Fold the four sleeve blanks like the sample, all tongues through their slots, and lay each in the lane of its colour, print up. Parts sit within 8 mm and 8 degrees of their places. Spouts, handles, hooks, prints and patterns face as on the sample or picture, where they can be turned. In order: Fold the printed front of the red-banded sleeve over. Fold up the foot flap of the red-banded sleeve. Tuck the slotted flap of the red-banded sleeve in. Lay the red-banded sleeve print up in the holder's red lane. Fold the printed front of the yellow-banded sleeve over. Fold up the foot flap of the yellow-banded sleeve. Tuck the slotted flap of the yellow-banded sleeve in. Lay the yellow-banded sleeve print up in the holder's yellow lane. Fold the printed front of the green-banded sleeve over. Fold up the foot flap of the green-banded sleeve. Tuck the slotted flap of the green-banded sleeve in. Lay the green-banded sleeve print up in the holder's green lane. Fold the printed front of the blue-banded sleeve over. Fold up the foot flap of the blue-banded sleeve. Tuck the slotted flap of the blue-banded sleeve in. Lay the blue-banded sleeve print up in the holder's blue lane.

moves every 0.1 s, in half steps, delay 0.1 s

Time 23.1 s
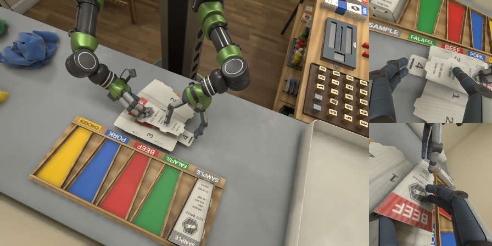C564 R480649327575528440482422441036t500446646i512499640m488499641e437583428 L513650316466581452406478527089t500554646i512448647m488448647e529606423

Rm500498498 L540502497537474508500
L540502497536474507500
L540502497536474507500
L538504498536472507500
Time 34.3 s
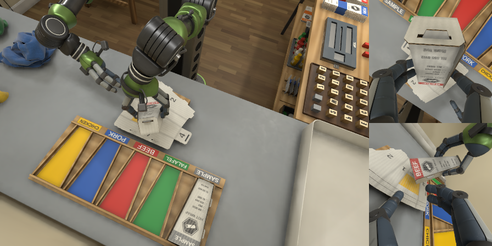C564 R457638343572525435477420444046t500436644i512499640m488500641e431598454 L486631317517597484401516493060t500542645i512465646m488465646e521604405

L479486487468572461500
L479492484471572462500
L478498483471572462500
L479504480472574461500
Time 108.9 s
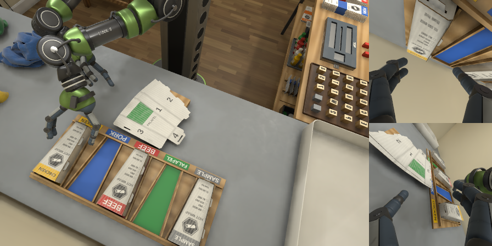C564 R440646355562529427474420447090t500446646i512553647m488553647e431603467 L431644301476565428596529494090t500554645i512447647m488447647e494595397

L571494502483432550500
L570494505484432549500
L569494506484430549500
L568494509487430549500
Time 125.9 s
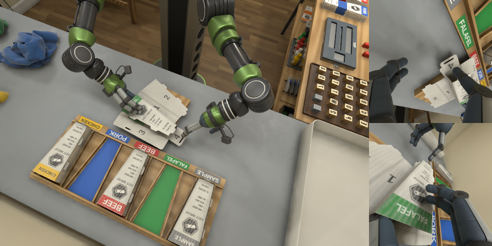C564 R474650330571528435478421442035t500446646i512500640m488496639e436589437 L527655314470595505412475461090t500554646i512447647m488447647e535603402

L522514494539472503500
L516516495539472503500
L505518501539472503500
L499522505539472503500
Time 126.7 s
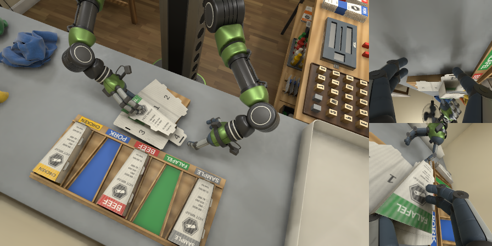C564 R474650330571528435478421442035t500446646i512500640m488496639e436590437 L529662315459583537431499427090t500554646i512447647m488447647e539598389

L491514508524482502500
L494506506514490501500
L498502504
hold
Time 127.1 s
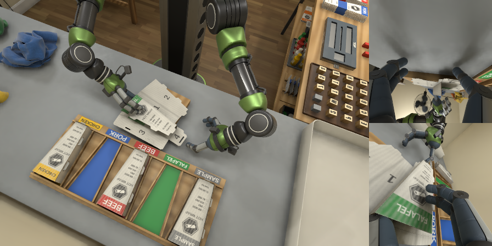C564 R474650330571528435478421442035t500446646i512500640m488496639e436590437 L527665316454577544439508421090t500554646i512447647m488447647e540597386

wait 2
R500504507502502499500
R499506505
R499506505502504499500
R499506505502504499500
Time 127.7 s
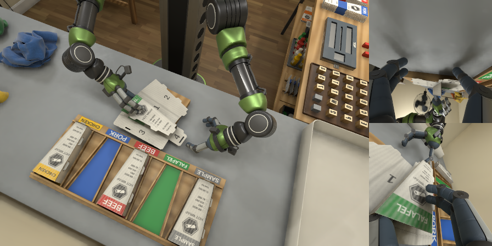C564 R474650330570528435477422442035t500446646i512500640m488497639e436590437 L527665316454577544439509421090t500554646i512447647m488447647e540596385

hold
hold
R500504507501502502500
hold
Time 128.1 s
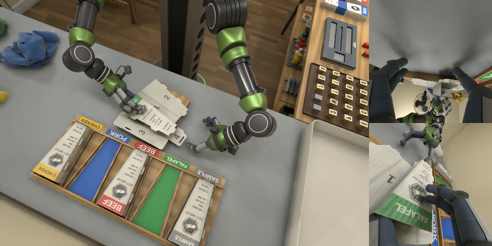C564 R474650330569528434476422442035t500446646i512500640m488497639e436590438 L527665316454577544439509421090t500554646i512447647m488447647e540596385

hold
hold
L493496504507500505500
L485496506514498508500
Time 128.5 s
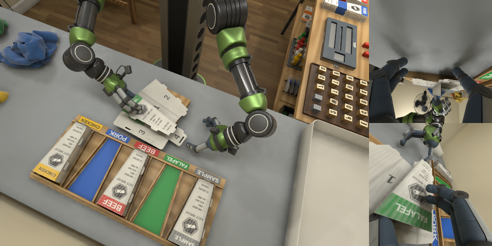C564 R474650330569528433475422442035t500446646i512500640m488497639e436590438 L527665316454577544439509421090t500554646i512447647m488447647e540596385

R500506504 L482496508520496511500
L481496511520494511500
L484496512517494509500
L487496510513494506500
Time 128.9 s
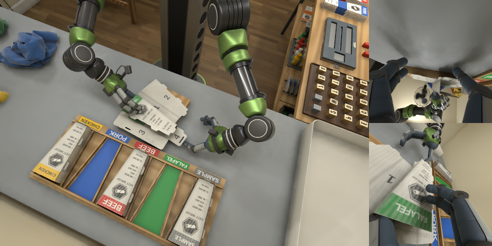C564 R474650330569528433475422442035t500446646i512500640m488497639e436590438 L525664317449569551439513421090t500554646i512447647m488447647e541594381

L492490507511494507500
L498482504512494509500
L496468505513494511500
L491458508514496512500
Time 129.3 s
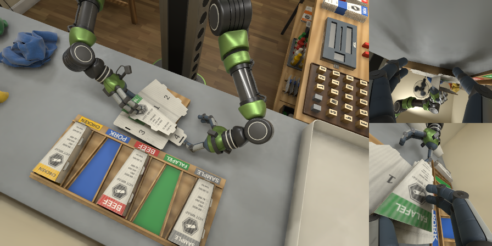C564 R474650330569528433475423442035t500446646i512500640m488497639e436590438 L523663318444563554442516420090t500554646i512447647m488447647e542593380

L479456515513500511500
L469462523511504510500
L468474524509508507500
L469486523
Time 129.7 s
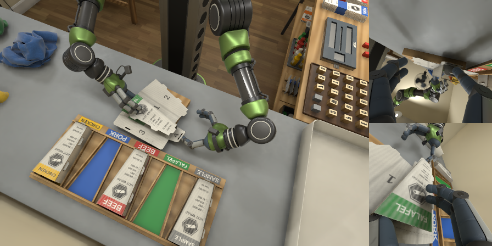C564 R474650330569528433475423442035t500446646i512500640m488497639e436590438 L520656320440555558441519421090t500554646i512447647m488447647e542594381

L475494517504504502500
L480496514
L487496510501502502500
L492498507
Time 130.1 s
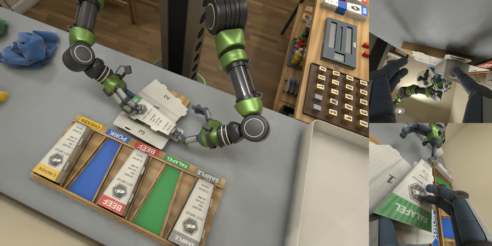C564 R473650330569528433475423442035t500446646i512500640m488497639e436590438 L516654323440552561439520423090t500554646i512447647m488447647e540595382

Rm500503501 L503500494499502498500
Rm500505502 L509500476498502492500
L498502450495502484500
Rm500502501 L482502429495502480500
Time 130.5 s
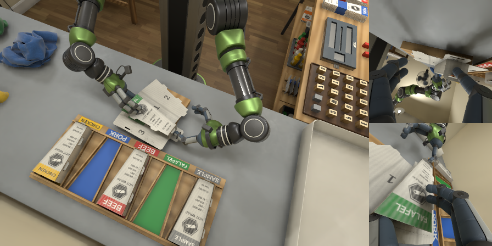C564 R474650330569528433475423442036t500446646i512500640m488499640e436590438 L516654322441553561439520423090t500554646i512447647m488447647e540595381

Rm500499500 L468504430495500480500
L468502442494500482500
L477502465495500487500
L487500482
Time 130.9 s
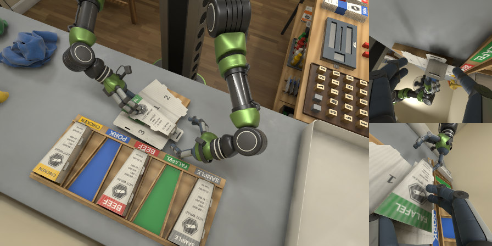C564 R474650330569529433475423441037t500446646i512500640m488500641e436590438 L513655310448561560441525423090t500554646i512447647m488447647e538588371

hold
hold
hold
L496508505501500497500
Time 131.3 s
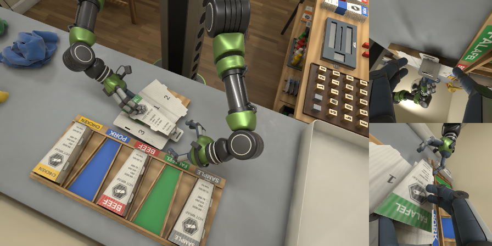C564 R474650330569528433475423441036t500446646i512500640m488500641e436590438 L511656308450563559442526423090t500554646i512447647m488447647e537587369

L491518508501500495500
L484528512504500491500
L479530515504502491500
L478524518506502494500
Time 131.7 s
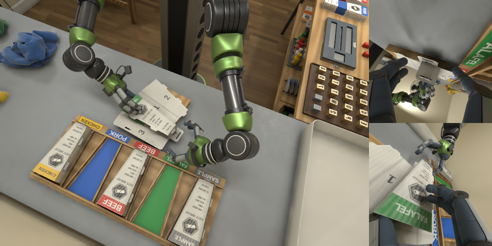C564 R474650330569529433475423441036t500446646i512500640m488500641e436590438 L510659309452564560443529423090t500554646i512447647m488447647e536587369

L481512518504504500500
L486504515504502502500
L489498513501502506500
L492492507501500509500
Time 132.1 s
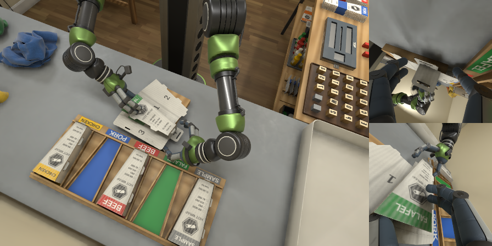C564 R474650330569528433475423441036t500446646i512500640m488500641e436590438 L506662311453563563442531425090t500554646i512447647m488447647e535587369

L497484502500500512500
L495474503504504511500
L489464509506510510500
L474466522498516504500
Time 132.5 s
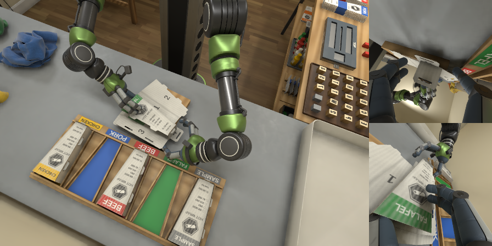C564 R474650330569529433475423441036t500446646i512500640m488500641e436590438 L506659312450559564439529426090t500554646i512447647m488447647e535587369

L457474537484518500500
L449486551471514498500
L449494555462506499500t500499500
L454498552457498498500
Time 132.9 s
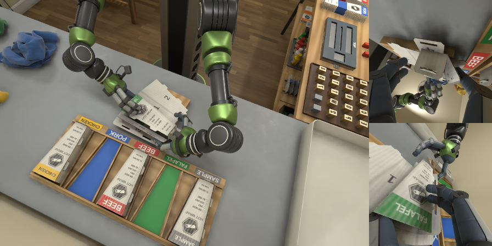C564 R473650330569529433475423441036t500446646i512500640m488500641e436590438 L499655317456565562433522429091t500555646i512447647m488447647e532592376

L457500546456492496500
L462500541460488495500
L465502535465488495500
L476502523477492497500t500498500
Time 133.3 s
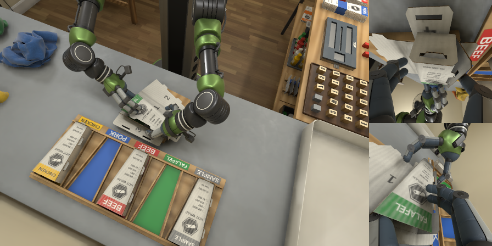C564 R473650330569529433475423441036t500446646i512500640m488500641e436590438 L492656324456580542437505423091t500555645i512447647m488447647e528602398

L486500513
hold
hold
hold
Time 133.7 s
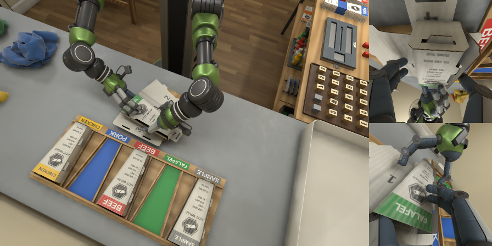C564 R474650330569529433475423441036t500446646i512500640m488500641e436590438 L489656325456583534439500421090t500554645i512447647m488447647e528604406

Li500507499m500508500
L499496503i500510499m500512500
L497494502i500511500m500512500
Li500512500m500512500
L497494502500502500500t500497500i500501500m500501500
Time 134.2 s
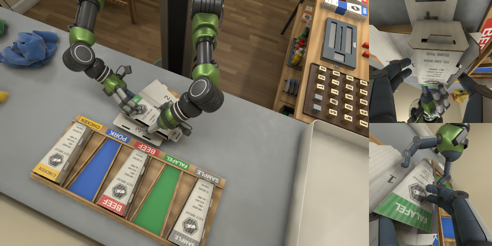C564 R474650330569529433475423441036t500446646i512500640m488500641e436590438 L489656325456583535439500421081t500554645i512455646m488456647e528604406

L497494502t500490501i500503500m500502500
Lt500483500i500506499m500506499
L498496501t500478499i500512499m500512499
R499500505
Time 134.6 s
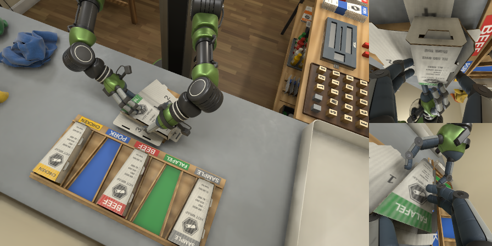C564 R474650330569529433475423441036t500446646i512500640m488500641e436590438 L489655325456583535438500422070t500548646i512460646m488461647e528604406

R499496505 Lt500478496i500517497m500517497
Li500518497m500518497
Lt500480496
Lm500519497
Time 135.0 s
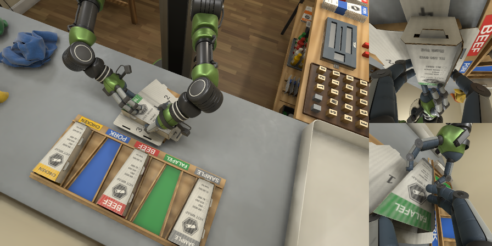C564 R473650330569528433475423442038t500444645i512500640m488500641e436591439 L489655325456583535438500422061t500541645i512464646m488464646e528604406

R500500504
Lm500518497
hold
R497496506 L499494503
R493490511 L499490503
R479482519 L499482503
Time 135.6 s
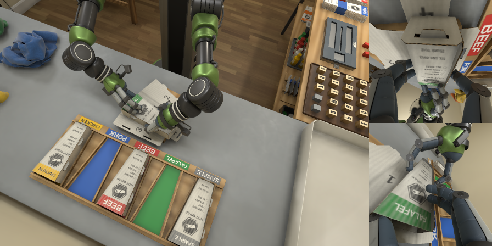C564 R473649330569528433475422442039t500443645i512500640m488500641e436591439 L489655325456583535438500422060t500542645i512464646m488464647e528604406

R464476530 L501476502
R447468540 L501472502
R437462546 L499466503
R437458546 L499462503
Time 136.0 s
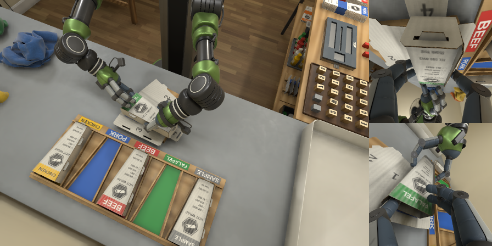C564 R467645335569529433476423441043t500439645i512500640m488500641e434594445 L489651325456583535438500422060t500542645i512464646m488464647e528604406

R443458541 L498458501497502499500
R463470528 L495456496486510488500
L488454488472520472500
L483450482460530459500
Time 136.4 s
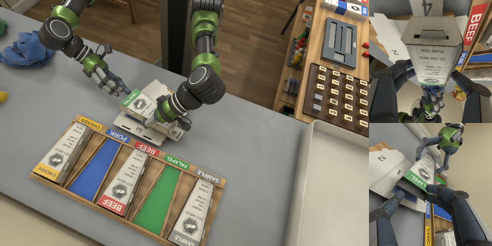C564 R458639341569529433476423442044t500438645i512500640m488500641e432598452 L488644325460586533436499423060t500542645i512464646m488464647e528604406

L481448479452536449500
R499498503 L481450479450540446500
L481456479447540445500
L482460481447540445500
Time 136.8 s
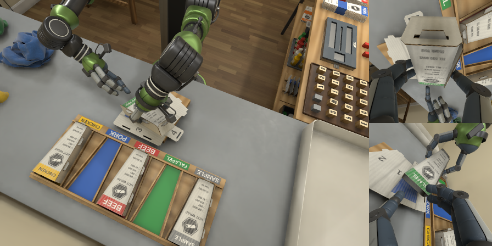C564 R458639341569529433476423442044t500438645i512500640m488500641e432598453 L486637320493599512421502439060t500542645i512464646m488464647e524604406

L483464482447542445500
L487466482449544444500
L490472483450546443500
L493478483453546444500
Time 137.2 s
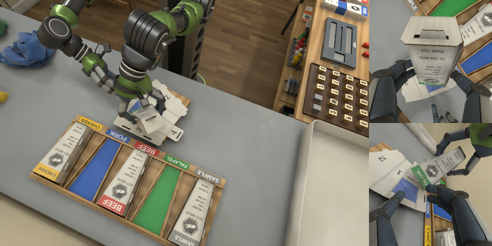C564 R458639341569529433476422442044t500438645i512500640m488500641e432598453 L484631316524595479410514458060t500542645i512464646m488464647e521604408

L495484484456548445500
L499488482460552444500
L502494483467556443500
L503500482471558443500
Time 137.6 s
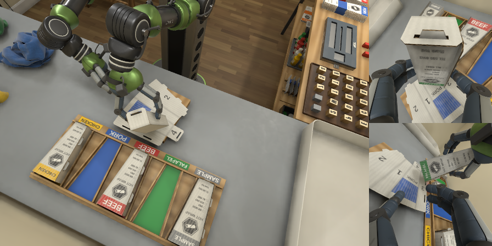C564 R458639341569529433476423442044t500438645i512500640m488500641e432598453 L484628312542574447409537479060t500542645i512464646m488464647e521605414

L507504480477560441500
L507508477482560441500
L508510474486562441500
L509514472491562441500
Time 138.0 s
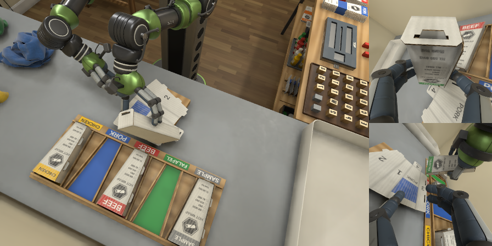C564 R458639341569529433476422442044t500438645i512500640m488500641e432598453 L485628307541550424424565502060t500542645i512464646m488464647e524606418

L511516471494562443500
L511516471498558445500
L509516472500552453500
L506510478501542462500
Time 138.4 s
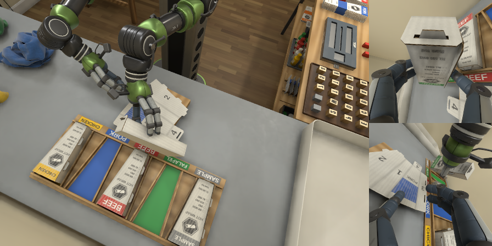C564 R458639341569529433476422442044t500438645i512500640m488500641e432598453 L486631301525537411455586522060t500542645i512464646m488464647e525606420

L505508481503534470500
L505508481504536467500
L508510474505542460500
L511514468507552452500
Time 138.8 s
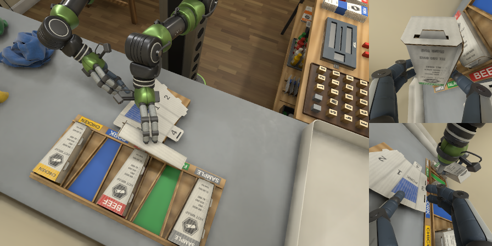C564 R458639341569529433476422442044t500438645i512500640m488500641e432598453 L487633297512535407479592532060t500542645i512464646m488464647e525606419

L513516462510558446500
L513514460512562445500
L514514461513564444500
L514510461513564444500
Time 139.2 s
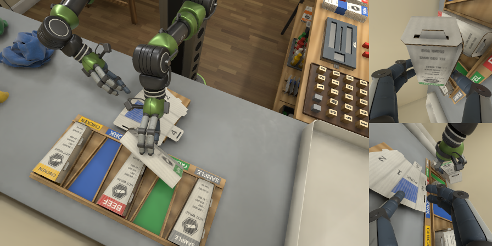C564 R458639341569529433476422442044t500438645i512500640m488500641e432598453 L489636290491540409520591537060t500542645i512464646m488464647e524606415

L515510463515564443500
L516508460513564444500
L517510462513564444500
L517510462512564442500
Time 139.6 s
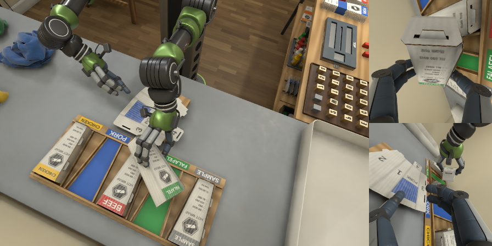C564 R458639341569529433476423442044t500438645i512500640m488500641e432598453 L491638284473553420561574528060t500542645i512464646m488464647e522604407

L515510463511564440500
L515510463507564440500
L515510463505564441500
L515512463502564441500
